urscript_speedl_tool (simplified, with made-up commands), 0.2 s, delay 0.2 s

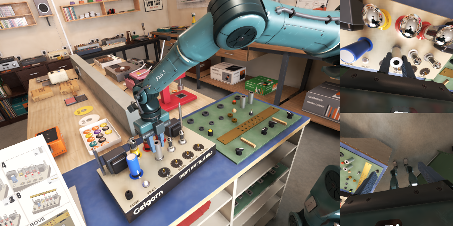R 720 218 822, 0 100 0, 98 0 -21, 110. L -95 427 495, 0 100 0, 77 0 64, 28. Base. Camera 542, -6 52 85, 99 12 0

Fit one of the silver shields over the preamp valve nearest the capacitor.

right: speedl(in_tool([0.000, 0.000, 0.000, 0.00, 0.00, 0.00]), a=5)
right: rq_move(0)
left: speedl(in_tool([0.003, 0.000, 0.005, 0.00, 0.00, 0.00]), a=5)
left: rq_move(219)
set_base([0.000, 0.000, 0.00])
